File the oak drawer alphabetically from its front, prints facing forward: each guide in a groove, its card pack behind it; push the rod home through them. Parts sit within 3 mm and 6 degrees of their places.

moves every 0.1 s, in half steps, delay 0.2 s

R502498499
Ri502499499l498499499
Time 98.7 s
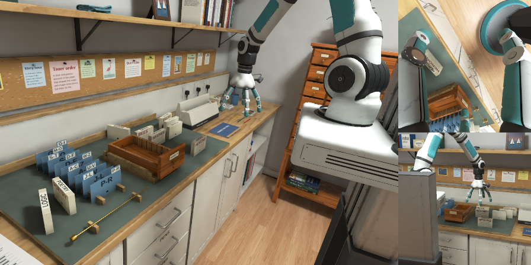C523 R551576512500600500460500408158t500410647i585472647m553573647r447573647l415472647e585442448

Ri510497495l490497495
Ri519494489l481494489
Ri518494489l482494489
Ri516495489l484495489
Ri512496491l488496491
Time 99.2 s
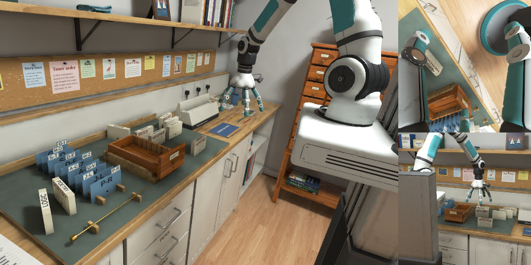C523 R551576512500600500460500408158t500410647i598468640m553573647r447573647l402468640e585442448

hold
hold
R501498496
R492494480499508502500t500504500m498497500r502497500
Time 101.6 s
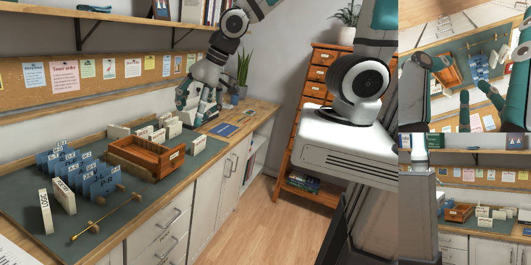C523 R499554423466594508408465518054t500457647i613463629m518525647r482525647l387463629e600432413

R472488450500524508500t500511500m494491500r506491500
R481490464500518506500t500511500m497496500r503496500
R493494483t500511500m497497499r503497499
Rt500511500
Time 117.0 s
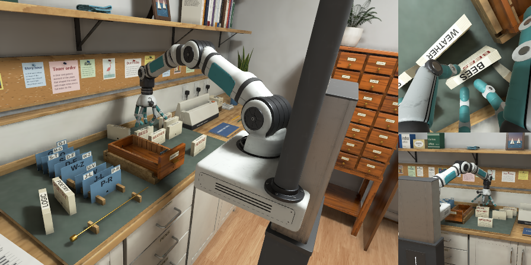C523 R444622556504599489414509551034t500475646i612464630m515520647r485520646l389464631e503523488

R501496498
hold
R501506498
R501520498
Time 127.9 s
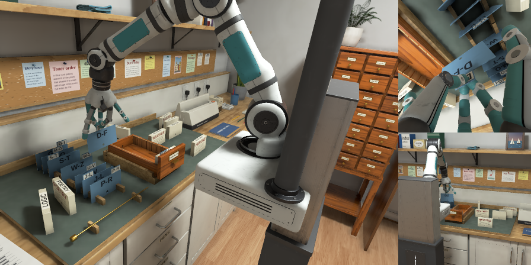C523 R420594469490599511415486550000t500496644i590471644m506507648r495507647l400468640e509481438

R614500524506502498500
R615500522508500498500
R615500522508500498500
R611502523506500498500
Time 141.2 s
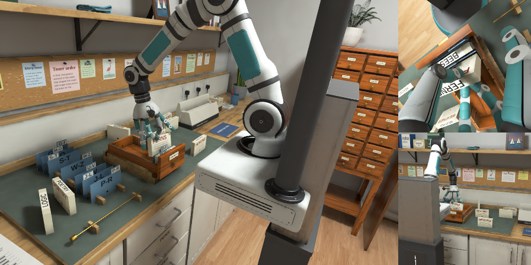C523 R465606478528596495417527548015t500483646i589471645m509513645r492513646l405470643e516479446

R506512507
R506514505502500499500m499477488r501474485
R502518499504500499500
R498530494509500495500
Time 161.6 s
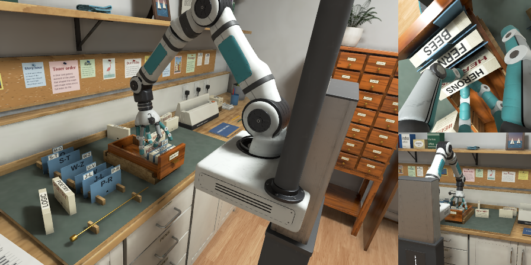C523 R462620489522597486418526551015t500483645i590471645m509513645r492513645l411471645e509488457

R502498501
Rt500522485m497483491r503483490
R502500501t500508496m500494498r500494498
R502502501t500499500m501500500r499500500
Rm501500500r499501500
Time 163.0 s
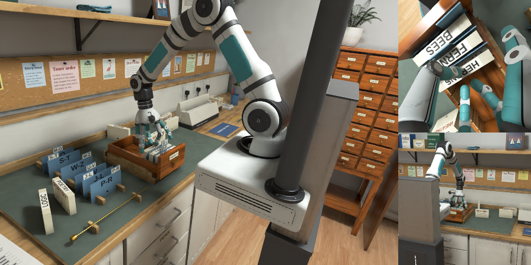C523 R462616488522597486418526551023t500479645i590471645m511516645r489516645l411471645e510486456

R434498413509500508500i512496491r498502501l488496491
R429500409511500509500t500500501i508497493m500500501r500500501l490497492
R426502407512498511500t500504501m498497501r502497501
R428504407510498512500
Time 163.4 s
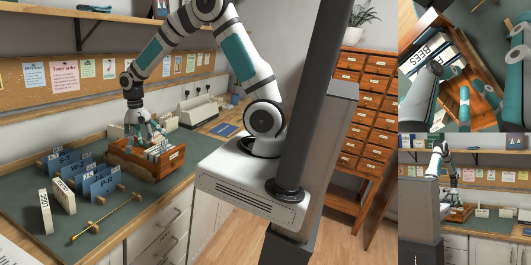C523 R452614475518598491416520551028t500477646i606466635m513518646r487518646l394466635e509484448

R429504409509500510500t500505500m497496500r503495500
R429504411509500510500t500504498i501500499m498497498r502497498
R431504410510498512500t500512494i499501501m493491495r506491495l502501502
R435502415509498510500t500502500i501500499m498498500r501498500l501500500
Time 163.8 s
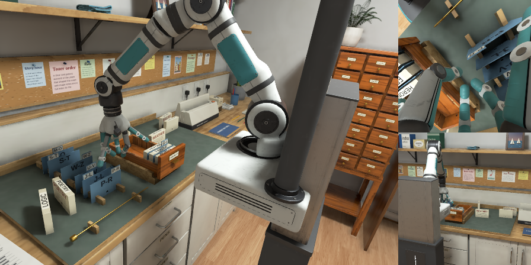C523 R435615455511599500415510552021t500481647i612463630m511515647r489515647l387463629e503486437

R451500433507500508500t500505498i500500499m497496498r503495498l501500501
R466500456504500507500t500509494i498500501m494492494r506492494l504501504
R485500479t500498501i503499497m500501500r500501500l499500499
Rt500501500i502499498m498498499r502499499l501500501
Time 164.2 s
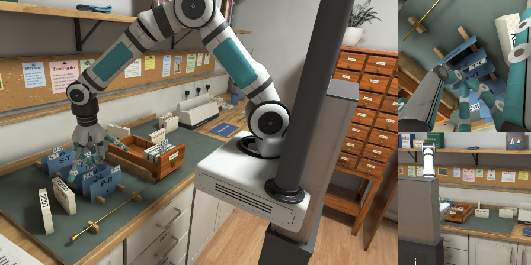C523 R420616437505600507414500552010t500487645i610464632m508511645r492510645l388464630e497489428

Rt500504498i501500500m495496497r505496497l504501503
Ri496501503m495494496l506502505
R502500501t500494504i505498495m502504503r498504503l497499498
R502512501t500496505m500503504r500503504
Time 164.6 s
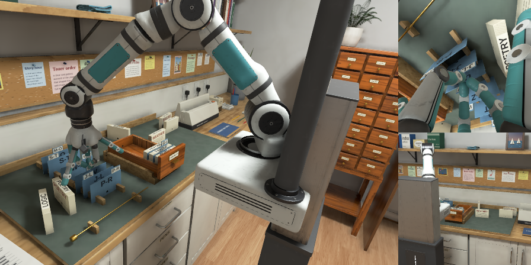C523 R418616434503600508414499552002t500492642i608465634m506507643r493507643l390464632e496490427

R502526501m499502503r501502503
R504532501t500502501m498498501r502499501
R504528501t500504501i501500499m497496500r504496500
R502516501t500504500m496496500r504496500
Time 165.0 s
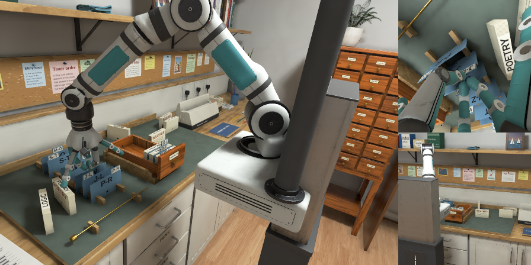C523 R418619434503600508414499551007t500489646i612463630m507509647r493509647l388464630e495491427

Rt500505500m495495502r505495502
Rt500506496i499500501m494493497r506493497l501500501
Rt500517488i496501504m488486486r511486486l504501504
Rt500526477i494502505m483478475r517478475l506502505
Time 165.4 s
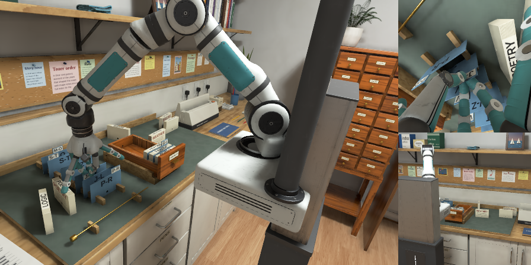C523 R418623435503600508414498551002t500493647i613463629m507508651r493508651l387463629e493493427

R504494499t500528476i494502505m482478475r518478475l506502505
R504474499t500527478i494502505m482476477r518476477l506502505
R504448501t500526480i494502505l506502505
R506416507i494502505l506502504
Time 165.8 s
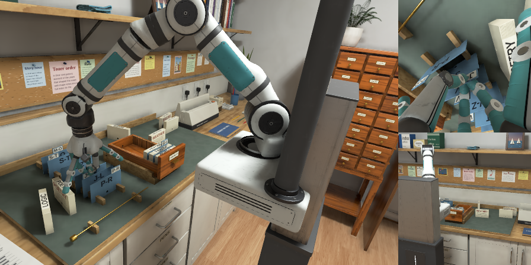C523 R418623435503600508414498551000t500495644i607465634m506507647r495507647l393465634e493493427

R513398515502500499500i494502504l506502504
R535416542507500502500t500524480i494502504l506502504
R561448571511500503500l507502504
R573472589511500503500i495502503l507502504
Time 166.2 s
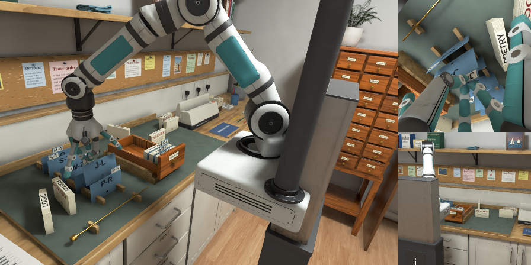C523 R419607436503600509414498551000t500497644i601467639m506508648r495508648l400467639e501486427

R576488592513500502500
R576496592513500502500l505502502
R578496592513500502500i497501501
R578496592513500502500
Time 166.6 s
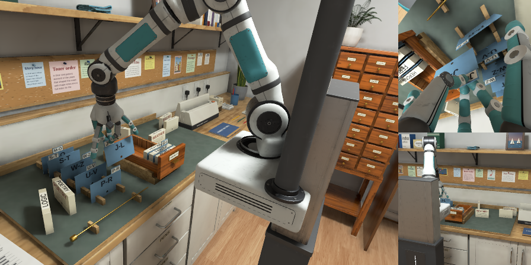C523 R433600454500599517414491551000t500497644i595469643m506508648r495508648l407469643e515477431

R572496587513500502500i497501501
R556496567511502503500i497501501
R538496545509502502500
R521498523
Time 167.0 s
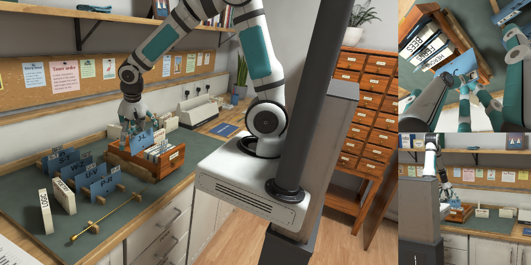C523 R449599474498597526414485550000t500497644i592470644m506508648r495508648l411471645e525473435

hold
hold
hold
R518506490504496505500
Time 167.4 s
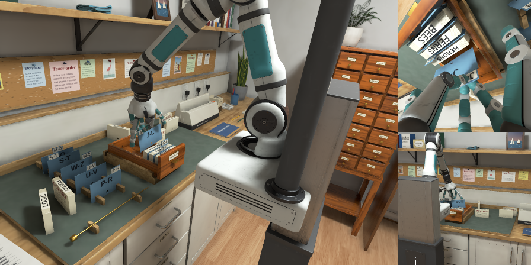C523 R454599480497596529415482550000t500497644i589471645m506508648r495508648l411471645e528472435

R531516484505494511500
R525520486
R508520493
R499516496
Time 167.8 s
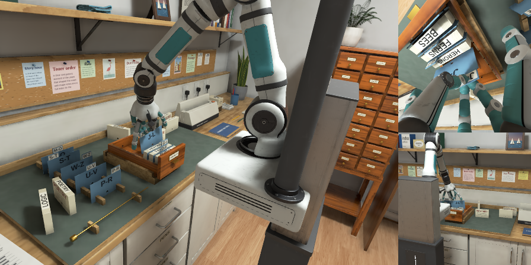C523 R457601478493595532415478547000t500497644i589471645m506508648r495508648l411471645e531471434

R495510497
R494508500
R495508506497498503500
R504510507493498504500
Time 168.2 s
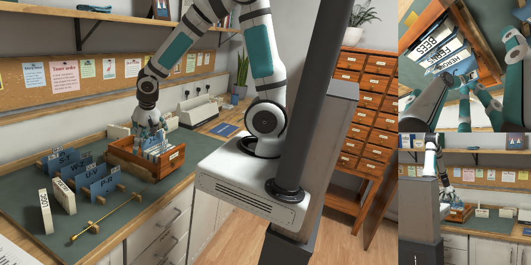C523 R457605477492595532415477547000t500497644i589471645m506508648r495508648l411471645e529472434

R513510509490500507500
R512506505
hold
hold
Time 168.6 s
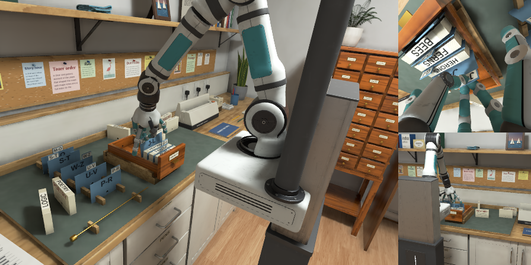C523 R457607478489596527415477547000t500497644i589471645m506508648r495508648l411471645e528472436

hold
R506510507493500504500t500513491m490486490r510486490
R510522512487500506500t500499500m500499500r500499500
R510524512491500505500m500501500r500501500
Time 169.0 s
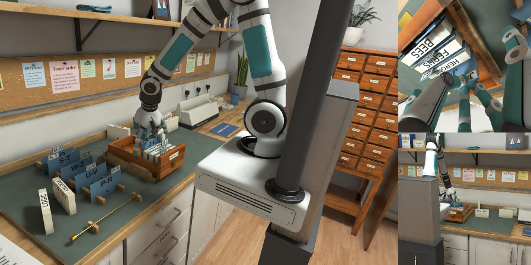C523 R458608478488596526415476548000t500497644i589471645m506508648r495508648l411471645e528472436

R506520507497500503500m500500499r500500499
R504512501499500502500t500500499m500500499r500500499
R502504499t500499500i502500499m500500499r500500499l499499499
Rt500495500i503499499m502503499r498503499l498499499
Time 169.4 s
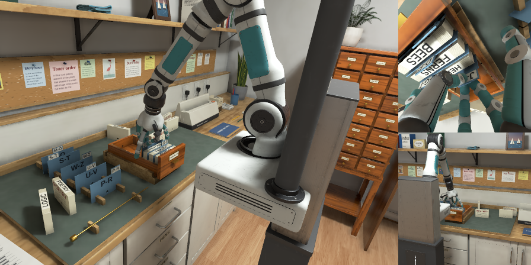C523 R459613480485597521416477549004t500495645i589471645m507510648r493510648l410471644e526473439

R502498501t500491501i513496493l490496494
R502494501t500491501i516495490r498502499l488495493
R502488499t500495501i515495490m501501499l482493488
R502472499t500499501i511496491l490497493
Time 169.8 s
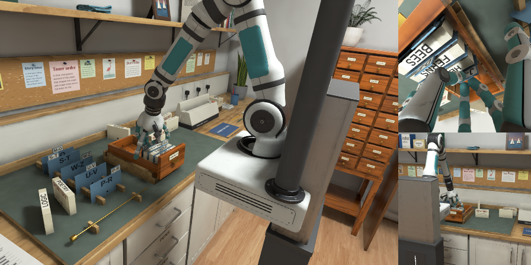C523 R459613480485597521416477549011t500488645i597469641m509512647r492512647l403469641e526473439

R498460494500496500500t500498501i508497494m501502500r499502500l492498494
R475470466501486496500t500495501m503505500r497505500l496499497
R451492435502474491500t500491501m505507500r495507500
R437508416503468489500t500492500i501500499m505506500r495506500
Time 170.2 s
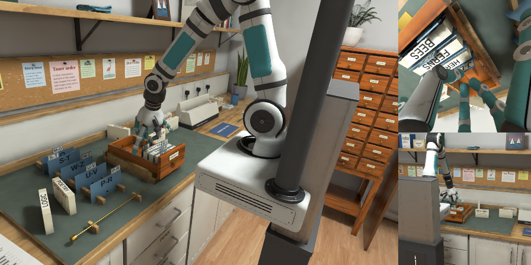C523 R458607479485597520415477547016t500484646i611464631m509513647r490513647l389464631e530472438

R434514413503466489500
R434516413503466489500l499500499
R435516415501466489500
R434516413501464489500r500501500
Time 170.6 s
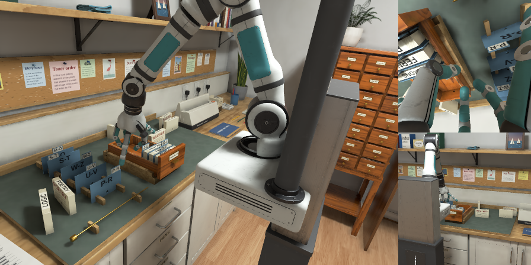C523 R444609460489597520404484525032t500475646i612464630m514519647r486519647l388464630e522474433

R437516415501464489500l498499498
R437518415501464489500
R434516413500464492500
R434516413500466492500l499500499
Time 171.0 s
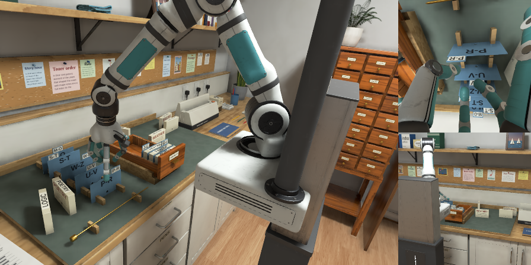C523 R429613441493598519400493498033t500475646i612464629m515520647r485520647l388464630e509480428

R437516415499466490500
R437516415499464490500
R435516415499464490500
R437516416499466490500
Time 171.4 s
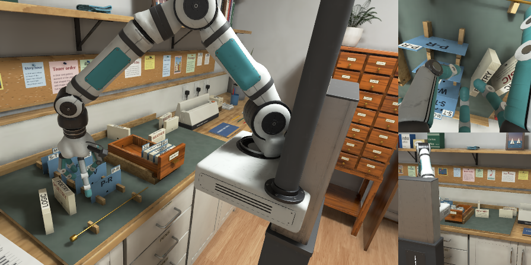C523 R414617422496598518404501471034t500475646i612464629m515520647r485520647l388464630e497489420

R442514424500468492500l498499498
R457510440498476494500
R473506460497484497500
R489500483498492501500l500500499
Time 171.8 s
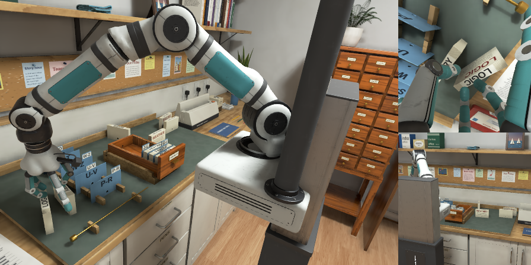C523 R401621404499599517415508448034t500475646i612464629m515520647r485520647l388464630e486502411

R499498496
hold
R502498501500500500500l496499497
Rl496499496
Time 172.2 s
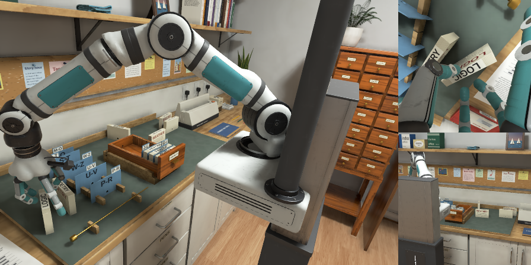C523 R398622400499599516418509444034t500475646i612464629m515520647r485520647l390464632e484506409

hold
R502500501l499499499
R502512501
R502526501t500501500m499499500r501498500
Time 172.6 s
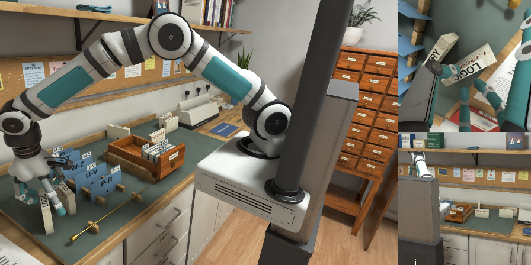C523 R398622400499599516418509444034t500475646i612464629m515520647r485520647l387464629e484507409

R502532501t500505500m497496500r503495500
R502528501t500508500m495493500r505493500
R504514501t500510500m495494500r503495500
R504504501t500505500m496495500r504495500
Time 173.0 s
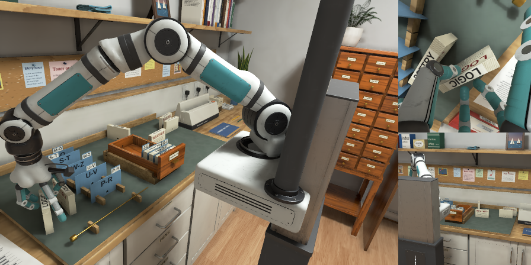C523 R398628400500599516418509444028t500478646i612464629m513518647r487518647l387463629e482509409

Rt500501499m499498499r501498499
Rt500512492i497501502m494490493r507490493l502501502
Rt500522485i494502505m489483487r512483487l505502504
Rt500526482i494502505m487480485r514480485l507503506
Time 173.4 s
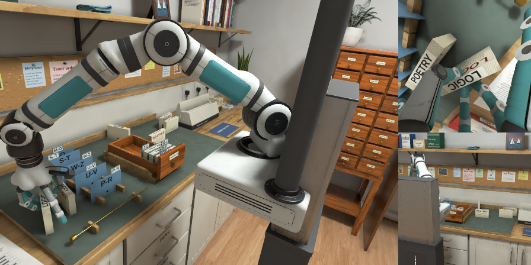C523 R398629400499599516418509444020t500481647i612464629m510515647r490514647l387463629e481510408

Rt500528480i494502505m487479484r513479484l506502505
R502492501t500528480i494502505m488478484r511478484l506502505
R502474501t500528479i494502504l506502505
R502450501i494502504m489478484l506502504
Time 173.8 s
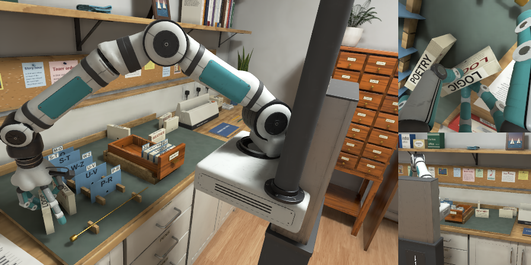C523 R398630400500599516418509444015t500484646i606466635m507513645r493513645l394466635e481510408

R502420501i493502504r510478484l506502504
R506398505i493502504m490477484l505502503
R516396520500506500500t500528480i494502504l506502504
R529408541498516499500i495502503r509477484
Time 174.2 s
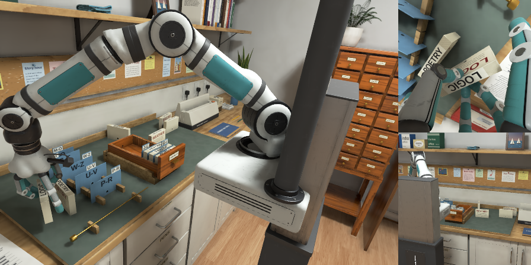C523 R398617400499599516418509444015t500484645i598468640m507513645r493513645l401468640e485505409

R543438568495524497500i495501503l504501502
R554468588493530498500i495501502m491477484l502500501
R558490597493534496500
R560498597494534495500i498501501m491476484r508476484l501500500
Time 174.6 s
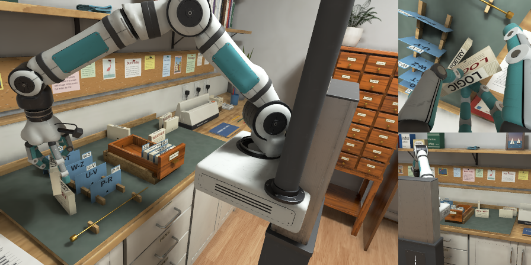C523 R405601412502599513411508455015t500484645i592470644m507513645r493513645l407470644e493493415

R560502597496534495500
R560502597496534495500
R560502597496534495500m492476484r508476484l502501501
R560500597496532495500
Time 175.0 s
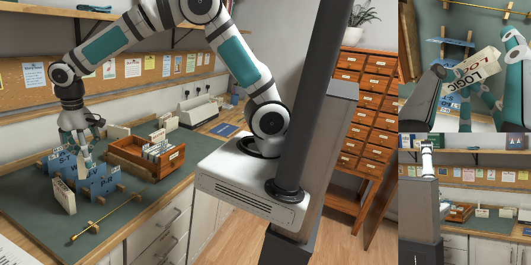C523 R418601433508599508403509479015t500484645i589471645m507513645r493513645l408470644e500486425

R560500597498532492500
R560500597498534492500
R560502597498534492500m493476484r507476484l501501500
R561502599498534492500
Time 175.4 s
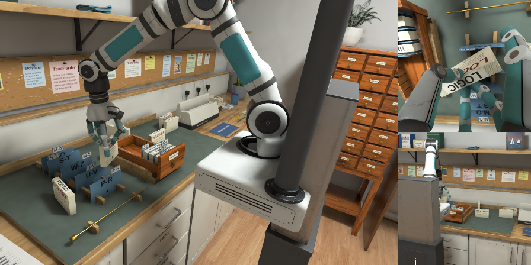C523 R431601454513599502401513504015t500483645i589471645m507513645r493513645l410471645e505483434

R560502597500532492500
R560502597500532492500t500528479m494476484r506476484
R559502593502532491500
R556500588502530491500
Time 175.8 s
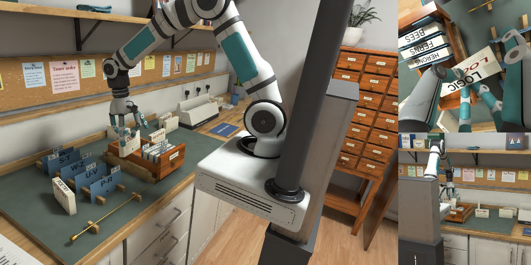C523 R444602475519598496406519529015t500483645i589471645m508513645r493513645l411471645e509483444

R543500568500522492500m495476485r505476485
R528500546500514494500
R515498523501506498500
hold
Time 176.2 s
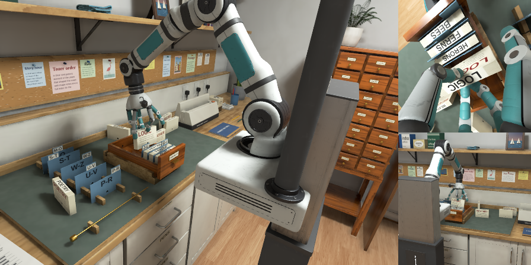C523 R454603492523597491415525547015t500483645i589471645m508513645r492513645l411471645e511484453

hold
Rm496476485r504476486
R502500499
R505506496499500498500
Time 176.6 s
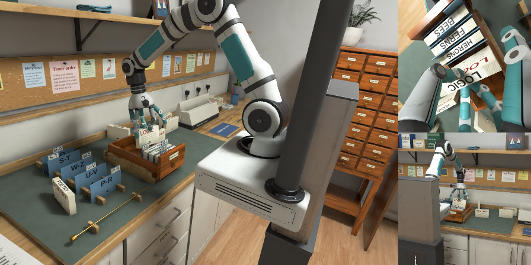C523 R455603494524597492416525548015t500483645i589471645m508513645r492513645l411471645e511485454

R508514493497500497500
R507516496497500497500t500529479m497476486r503476486
R506514498
R504512499
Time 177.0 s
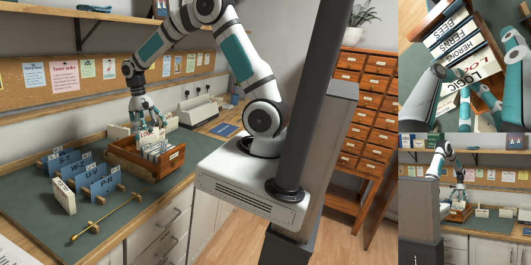C523 R456606493526596490417527548015t500483646i589471645m508513645r492513645l411471645e510486455

R502512501
R504512505m498475486r502476486
R507512508
R506514505502500499500
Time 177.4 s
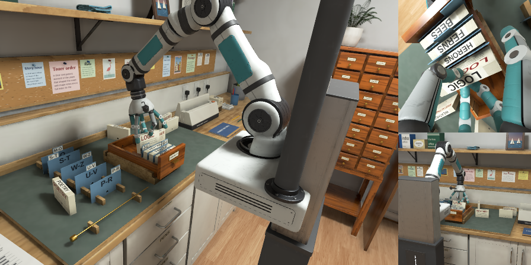C523 R456609493526596490417527548015t500483646i589471645m508513645r492512645l411471645e509487455

R501516498504500499500
R498526492509500495500
R497536490510500493500m498475486r501475487
R498538492509500495500
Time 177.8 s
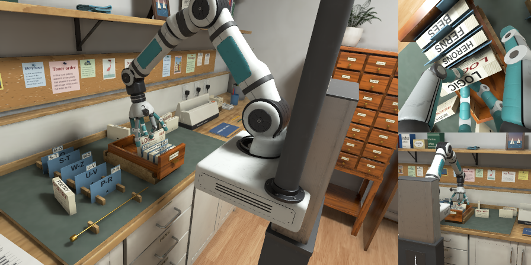C523 R456613494527596492417527549015t500483646i589471645m508512646r492512645l411471645e507488456

R499532496
R502516499
R502502499500500500500t500529478m499475486r500475486
hold
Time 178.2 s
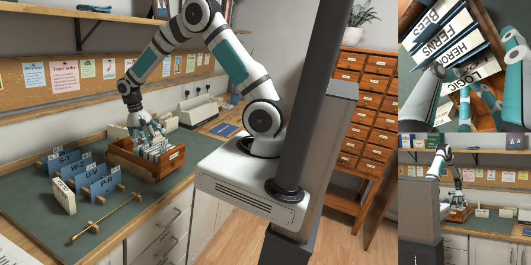C523 R456621492530595497418527550015t500483646i589471645m508512646r492512646l411471645e503492456

hold
R504500501t500523485m496482490r503482490
Rt500508495m499494497r501494497
R502500501t500499500m501500500r500501500
R502502501m501501500r499501500
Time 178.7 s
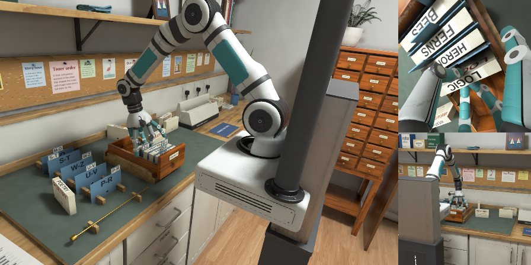C523 R456621492530595497418527550015t500482646i589471645m508512646r492512646l411471645e502492456

hold
R504498501t500500499m501501500r498501500
R504486501t500498499m502502500r497502500
R502472499t500497499m503503500r496503500
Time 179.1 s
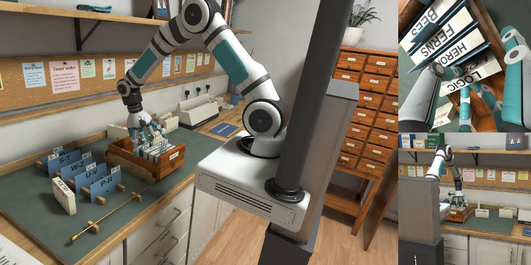C523 R456621492530595497418527550019t500480646i589471645m509514646r492514646l411471645e502492456

R496464499t500497500r498502500
R484466496501500502500i508497496m503503500r498503500l492497496
R448478488502502508500t500500501i515495491l485495491
R413490480502502514500t500500501i516495490m502502501r498502501l484495490
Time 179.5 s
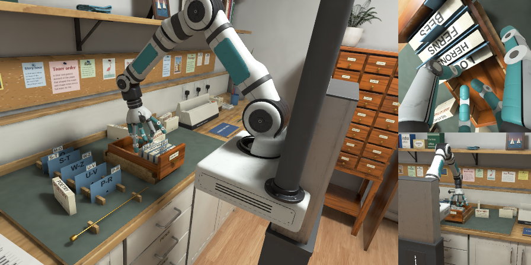C523 R455615492530595497418527550026t500477646i589471645m511517646r488516646l411471645e504490455

R392498474503500516500i514495490l485495490
R386502474503500516500i510497493l490496492
R385502472503500516500i507498494l494498495
R386502474503500518500t500502500i504499496m499499500r501499500l496499497
